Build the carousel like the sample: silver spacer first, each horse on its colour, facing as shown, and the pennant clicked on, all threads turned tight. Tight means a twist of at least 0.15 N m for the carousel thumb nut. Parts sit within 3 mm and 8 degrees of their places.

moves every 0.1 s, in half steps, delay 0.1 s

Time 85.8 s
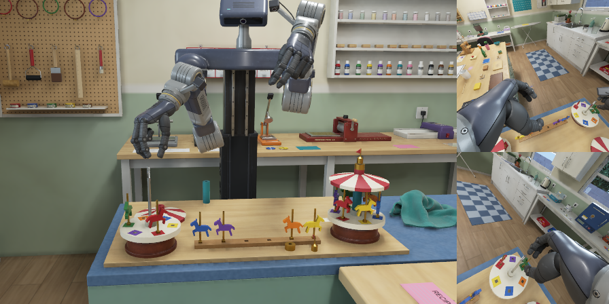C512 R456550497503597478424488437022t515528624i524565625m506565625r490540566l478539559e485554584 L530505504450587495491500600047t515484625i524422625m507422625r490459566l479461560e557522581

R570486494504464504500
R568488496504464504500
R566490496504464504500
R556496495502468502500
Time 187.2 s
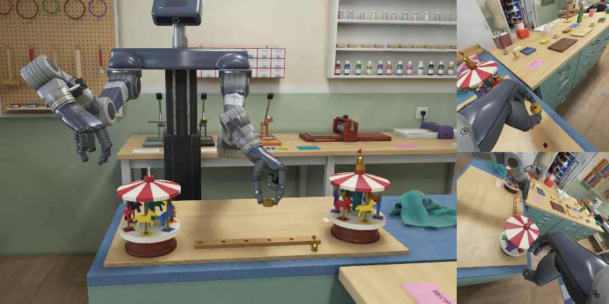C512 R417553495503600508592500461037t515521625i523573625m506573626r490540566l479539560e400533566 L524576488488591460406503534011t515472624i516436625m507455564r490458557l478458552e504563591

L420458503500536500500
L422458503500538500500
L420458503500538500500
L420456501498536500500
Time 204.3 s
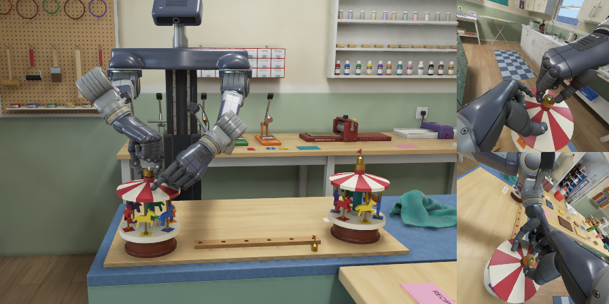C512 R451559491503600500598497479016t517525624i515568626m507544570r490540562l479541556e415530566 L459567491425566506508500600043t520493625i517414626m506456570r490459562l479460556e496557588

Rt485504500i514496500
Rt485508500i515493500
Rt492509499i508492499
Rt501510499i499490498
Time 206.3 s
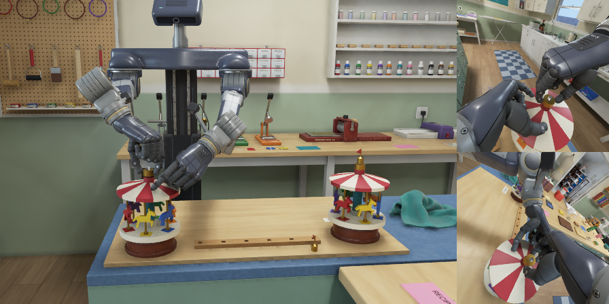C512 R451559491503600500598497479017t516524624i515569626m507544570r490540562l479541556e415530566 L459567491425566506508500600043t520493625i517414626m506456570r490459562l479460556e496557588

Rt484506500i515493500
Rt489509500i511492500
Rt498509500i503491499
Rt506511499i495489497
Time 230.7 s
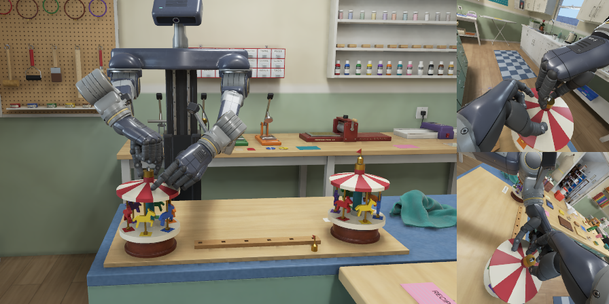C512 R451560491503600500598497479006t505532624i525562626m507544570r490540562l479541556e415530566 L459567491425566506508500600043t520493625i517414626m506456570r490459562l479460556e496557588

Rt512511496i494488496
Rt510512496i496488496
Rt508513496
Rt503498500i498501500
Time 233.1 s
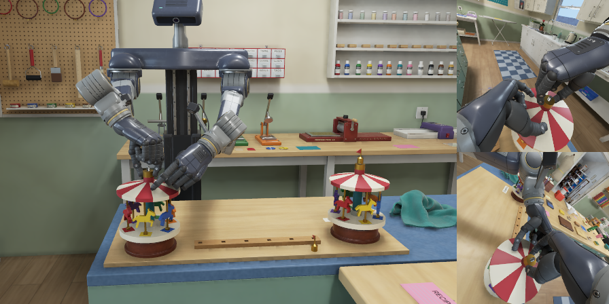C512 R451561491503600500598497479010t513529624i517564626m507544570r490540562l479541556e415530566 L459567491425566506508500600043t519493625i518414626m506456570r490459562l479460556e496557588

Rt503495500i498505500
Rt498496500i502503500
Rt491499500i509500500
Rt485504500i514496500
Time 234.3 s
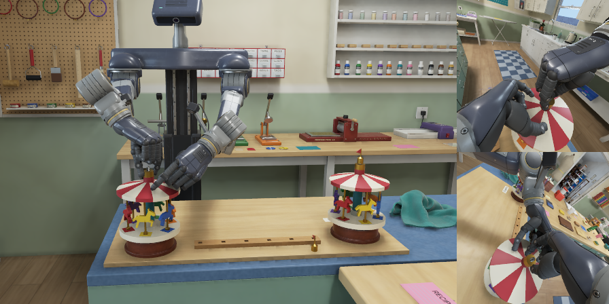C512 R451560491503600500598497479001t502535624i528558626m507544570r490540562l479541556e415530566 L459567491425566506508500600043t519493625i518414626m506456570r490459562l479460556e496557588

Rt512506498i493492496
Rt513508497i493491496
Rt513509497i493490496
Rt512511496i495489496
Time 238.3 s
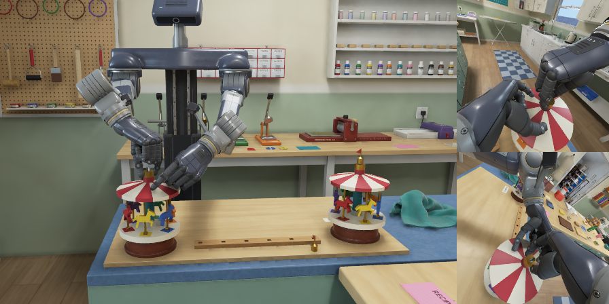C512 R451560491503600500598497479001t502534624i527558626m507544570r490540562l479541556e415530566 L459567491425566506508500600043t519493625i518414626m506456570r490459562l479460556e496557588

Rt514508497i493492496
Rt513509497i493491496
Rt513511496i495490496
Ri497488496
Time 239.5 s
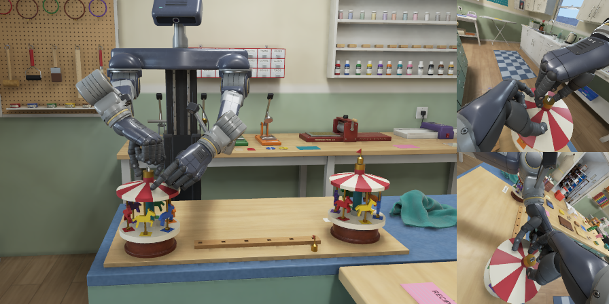C512 R451561491503600500598497479015t505526624i526567626m507544570r490540562l479541556e415530566 L459567491425566506508500600043t519493625i518414626m506456570r490459562l479460556e496557588

Rt499510500i501491499
Rt507512499i494488497
Rt510512498i493487496
Rt510506499i494491497
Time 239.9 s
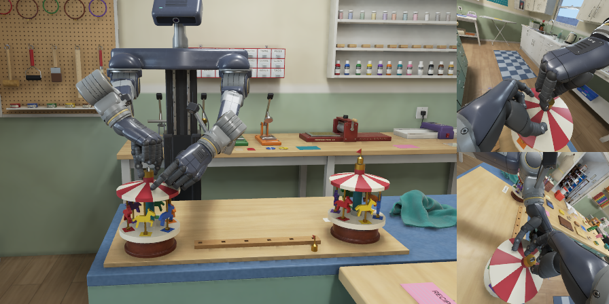C512 R451561491503600500598497479000t502536624i529558625m507544570r490540562l479541556e415530566 L459567491425566506508500600043t519493625i518414626m506456570r490459562l479460556e496557588

Rt510506499
Rt511506499i494492497
Rt512507498i494492496
R498500500t513507497i493492496
Rt513509497i493491496
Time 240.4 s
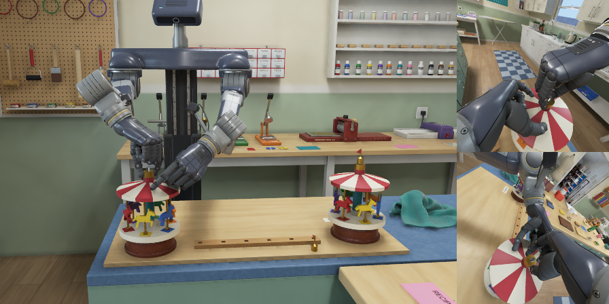C512 R451561491503600500598497479004t504533624i526560626m507544570r490540562l479541556e415530566 L459567491425566506508500600043t519493625i518414626m506456570r490459562l479460556e496557588

Rt513510497i494490496
Rt512511497i495489497
hold
Rt506510497i499490497
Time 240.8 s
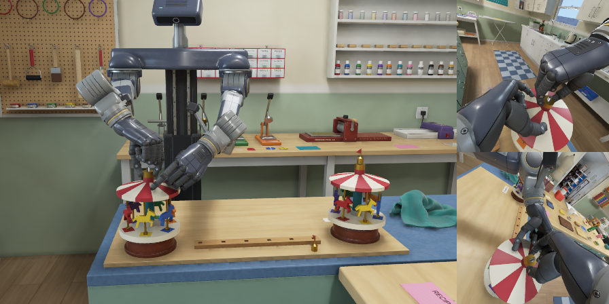C512 R451561491503600500598497479009t511529624i517563626m507544570r490540562l479541556e415530566 L459567491425566506508500600043t519493625i518414626m506456570r490459562l479460556e496557588

Rt505502499i500498499
Rt504495500i499505500
Rt504495500i499505500
Rt501496500
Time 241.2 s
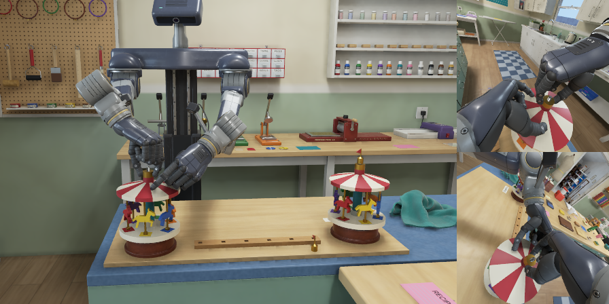C512 R451561491503600500598497479012t515527624i515565626m507544570r490540562l479541556e415530566 L459567491425566506508500600043t519493625i518414626m506456570r490459562l479460556e496557588

Ri500502500
Rt499499500i501501500
Rt500501500i500499500
Rt499500500i500500499m500500502r500500501
Rr500500502l500500502
Rt499500501i500501500m500500502
Rt499497500i500504500m500500502r500500502
R498500504498502498500t499498500r500500502l500499501
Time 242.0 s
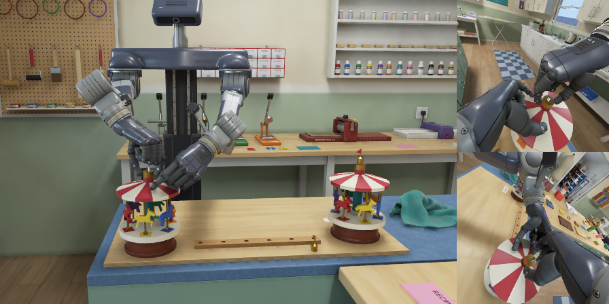C512 R451561491503600500598497479018t516524624i515569625m507544571r490540563l478541557e415530566 L459567491425566506508500600043t519493625i518414626m506456570r490459562l479460556e496557588

R499500506498502496500m499500502
Rl500499501
hold
hold
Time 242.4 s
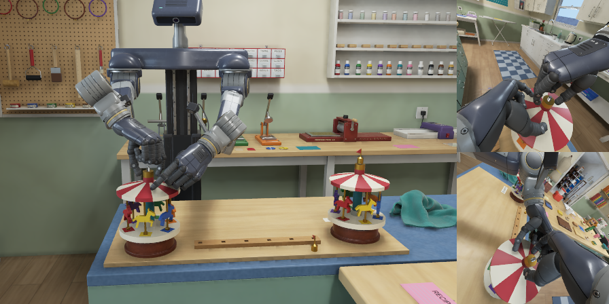C512 R451561492505600498597495478021t515522624i515573625m506544574r490540566l478540558e415533567 L459567491425566506508500600043t519493625i518414626m506456570r490459562l479460556e496557588

Rt500504500i500496500l501499501
hold
Rt500504500i500496500
Rt500503500i500496500
Rt500503500i500496500
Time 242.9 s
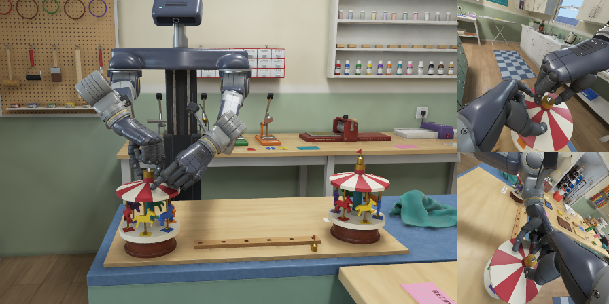C512 R451561492505600499597495478016t515525624i515569625m506544574r490540566l479539560e415533567 L459567491425566506508500600043t519493625i518414626m506456570r490459562l479460556e496557588

Rt500503500i500496500
Rt500503500i500496500
Rt501500500i500499500
Rt501513497i501487496m500500499r500500499l500501499
Rt503525491i504475490m501500497r500500497l500500497
R498500500500502500500t503532487i505469486
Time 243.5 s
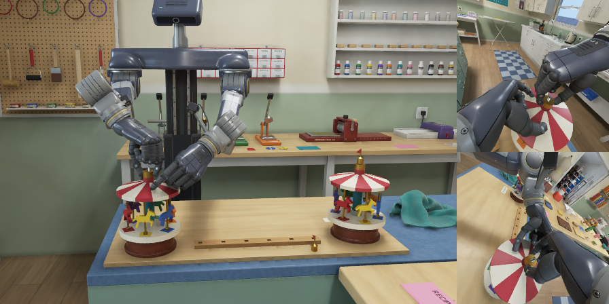C512 R451561492505600499597495478010t515529624i515565625m506544574r490540566l479539559e415533567 L459567491425566506508500600043t519493625i518414626m506456570r490459562l479460556e496557588

R500500500500512500500m500500497r500500497l501500497
R500500502500520500500i504469486m500500497r500500497
R500500502500524500500t504531487m500500497l501501498
R500500500500524500500m500500497r499500497l500500498
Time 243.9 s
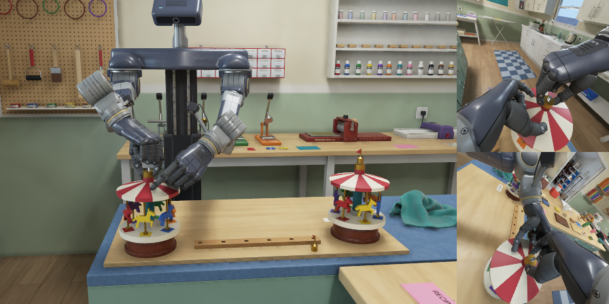C512 R451561492505600498595495470008t514530624i517564625m506544570r491540562l479539556e416537568 L459567491425566506508500600043t519493625i518414626m506456570r490459562l479460556e496557588

R500500500500524500500
R500500500500524500500t508531487m500500497r500501497l500500498
R498500500500524500500 Lt496497500m500500499
R498500498500524500500t510532486m500500497r500501498l500501498e513520513
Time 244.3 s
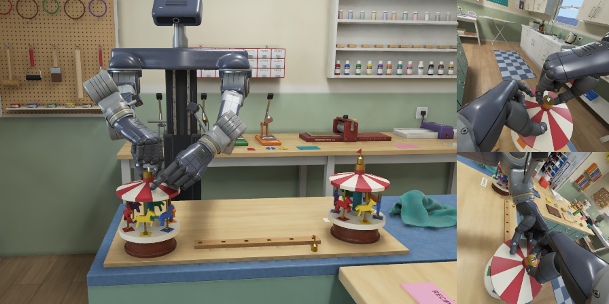C512 R451561492504600498588495453008t511530624i517563625m506544566r490540559l479540553e417544571 L459567491425566506508500600043t519493625i518414626m506456570r490459562l479460556e496557588

R498500498500524500500
R498500500500524500500t511532486m500501498r499501499l500501499
R498500500500524500500 Li497503500
R498500498500524500500t512531486r500501499l500501499 Lt496497500i497504500r500500499l500500499
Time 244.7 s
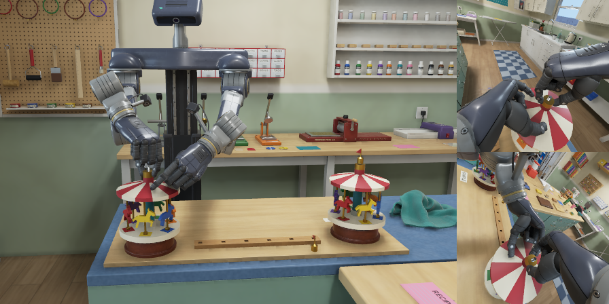C512 R451561492504600497579495438008t511531624i518563625m506544563r490541557l478541551e420548573 L459567491425566506508500600042t519493625i518414626m506456569r490459562l479460556e496557588

R498500498500526500500 Li497503500m500500499
R498500500498526500500 Lt496496500i497504500
R500500500500524500500 Lt496495500i497505500m500500499r499499499l500500499
R500500500500524500500t512532486r500501500 Lt496494500i497506500m500500498r499499498
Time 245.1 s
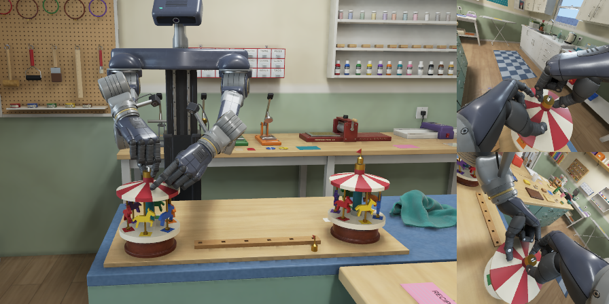C512 R451561492503600496566495425009t512530623i518563625m506545563r490542556l478542551e421552576 L459567491425566506508500600042t519493625i518414626m506456569r490459561l478460555e496557588

R498500500500524500500 Ll500499498
R498500500500524500500 Lt497493500i498507500m500499498r500499498
R498500500500524500500 Lt497492500m500499498r500499498
R498500500500522500500 Lm500499498r500499498l501500499
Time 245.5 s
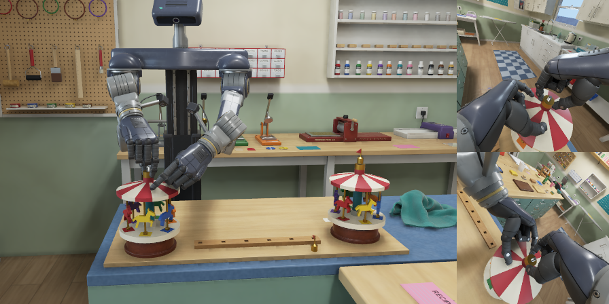C512 R451561492503600495551495414009t513530624i518563625m506545563r490543556l478542551e423554578 L459567491425566506508500600043t519493625i518414626m506456566r490458559l478459553e496557588

R498500500500518500500 Li497508499m500500498l501500498
R498500500500512500500t513532486 Lm500500498r500500498
R498500500500508500500 Ll500499499
R498500500500508500500 Lt496494500i497505500
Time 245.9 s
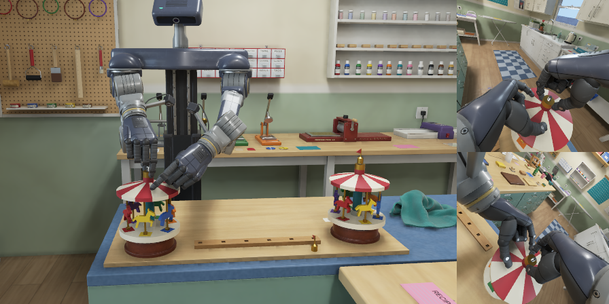C512 R451561492502600495540495409009t513530624i518563625m506545563r490543556l478542551e424555579 L459567491425566506508500600043t519493625i518414626m506455564r490457557l479459552e496557588

R498500500500510500500 Lt496496500i497503500m500500501r500500501l500500501
R500500500500510500500 Lt496498500i497502500m500500503r500500502l501501502
R500500500500508500500t514532485i503470486 Li497501500m500501504r500501503l501501503
R498500500500508500500 Lt496499500m500501504r500501503l501501503
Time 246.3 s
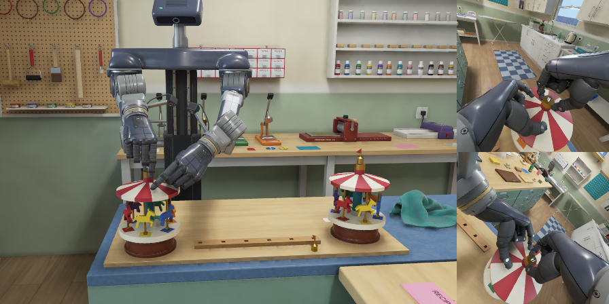C512 R451561492502600495535495406009t513530624i518563625m506545563r490543556l478542551e425555579 L459567491425566506508500600042t519492625i518415626m506455565r490458557l478459552e496557588

R498500500500510500500 Li497500500m500501503r500501503
R498500500500510500500 Lt496500500m500500503r500501503l500501502
R498500500500508500500 Ll500501502
R500500500500508500500 Li497500500m500500502r500500502
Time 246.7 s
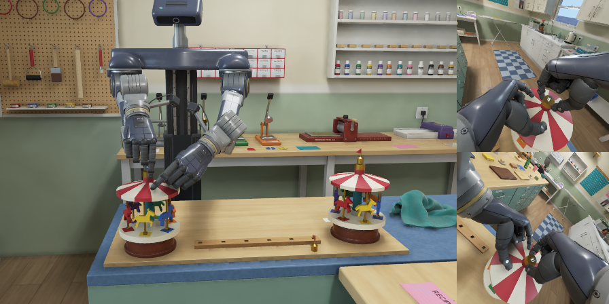C512 R451561492501600495529495405009t513530624i518563625m506545563r490543556l478542551e425556579 L459567491425566506508500600041t519492625i518415626m506457569r490459561l479460555e496557588

Rt515533485
Lm500500501r500500501l500500501
Lt496500500m500500501
hold
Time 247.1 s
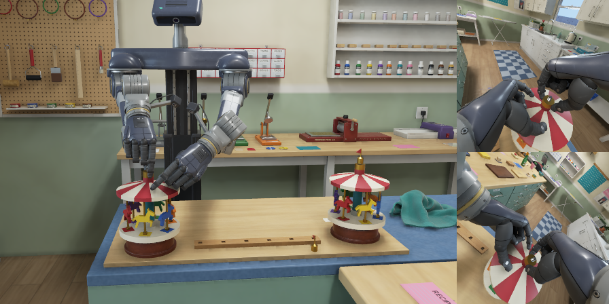C512 R451561492501600495527495404009t513530624i518563625m506545563r490543556l478542551e425556580 L459567491425566506508500600042t519493625i518414626m506457572r490459563l478461557e496557588

Rt511522492i501479492 Li498500500r500500501
Rt503505499i500495499 Lt496501500i498498500m500500501l501500501
Rt500499500i500501500 Lt496503500i498496500m500500502r500500502l501500502
Rt501498500i501502500 Lt496504500i498495500m500500502
R498500502t502497500i501503500 Ll500500501
R498500502t501494500i500505500m500500501r500500501l500500501 Lt494503499i497497499
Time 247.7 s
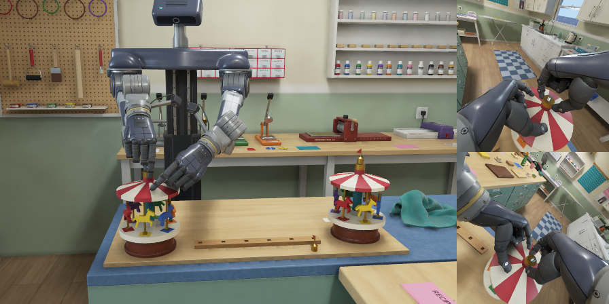C512 R451561492501600495527495404013t512527624i517566625m506545563r490543556l478542551e425556579 L459567491425566506508500600046t519495625i518411626m506457574r490459565l479461559e496558588

Rt502492500i499509500m500499505r500498504l500499503 Lt495500499i496500499
Rt501495500i498506500m500499506r500499503l501497504 Lt496494500i497505500m500500499r500500499l500500499
Ri498502500m500500506r500498506l500499504 Lt497490500i498510500m500500497r500500497l501500497
Rm500500506r500500504l500500502 Lt497493500i498508500
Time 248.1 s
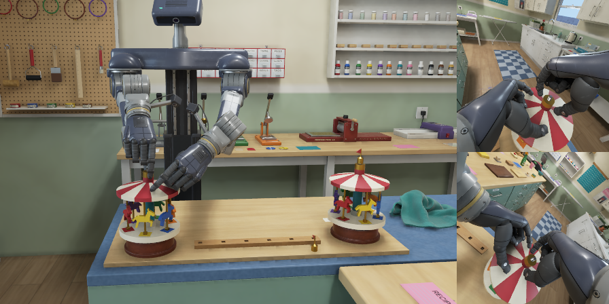C512 R451561492501600495526495404023t514520624i517574625m506544567r490542559l478540553e425556580 L459567491425566506508500600050t519497624i518408625m506457574r490459565l479461559e496558588

Rt501500501m500499505r500500504l500500502 L499514506t496495500i497506500m500500497r500500497l501500497
Rr500500502 L505504506t496496500i498505500m500500497r500500497
Rm500500502r500500502l500500502 L508492505t496498500i498504500r500499498l500499499
Rl501500502 L512482503
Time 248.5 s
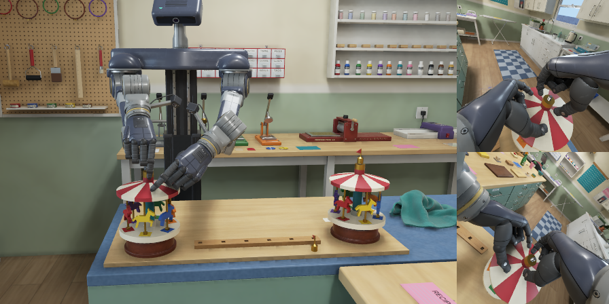C512 R451561492501600495526495404023t515520625i516573625m506543573r490541564l478539556e425556580 L459567491425566507508499600047t518495624i517409625m506457570r490459561l479461556e496557588

Rr500499501 L512476503t499501500i499501500m500500504r500500504l500500503
Rr500499501l500500502 L508482503t499503500i499497500m500500506r499500504l500500503
Rl500500501
Lt500502500r500500502l500500502
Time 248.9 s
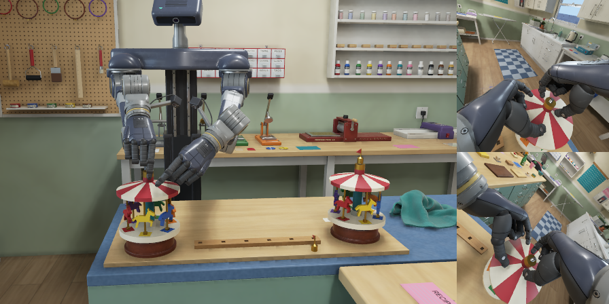C512 R451561492501600495526495404023t515520625i516573625m506544574r490540566l479539559e425556580 L462564491426567507508498600046t515495624i515411625m506457572r490459564l479460558e497556587

hold
Lr500501501
hold
hold
R500498504
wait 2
R498482502 L514498505502492498500t500498500i500502500
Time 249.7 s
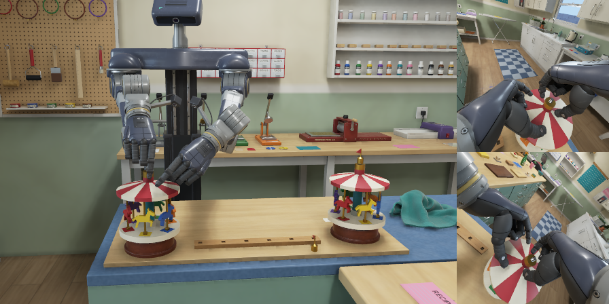C512 R451561492501600495526495404023t515520625i516573625m506544574r490540566l479539559e426556580 L461564491426567508509498600049t515497624i515409625m506457574r490460566l479460559e497556587

R494468503 L531498505504484496500t500490500i500511500
R484468501502498498500 L545496508503478494500t500488500i500513500
R472478500504494496500 L555496509505472490500t500489500i500512500
R454492498505492493500 L561496509507468489500t500490500i500512500
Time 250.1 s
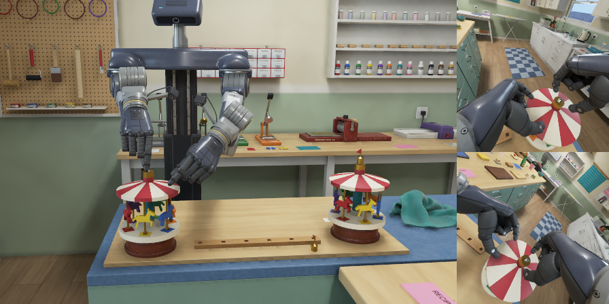C512 R449555492502600496527495404023t515520625i516573625m506544574r490540566l479539559e425553578 L469564491428569500495496600033t515487624i515421625m506457574r490460566l479460560e498559589

R437506493507488489500 L561498509507468489500t500491500i500505500
R425520489509484487500 L565502506507468487500t500493500i500505500
R418530485511482485500 L571506504507466487500t500500499i500504500m500500499
R424534485509486487500 L579512503505466490500t500496499i501510499m500500497r500500498l500500498
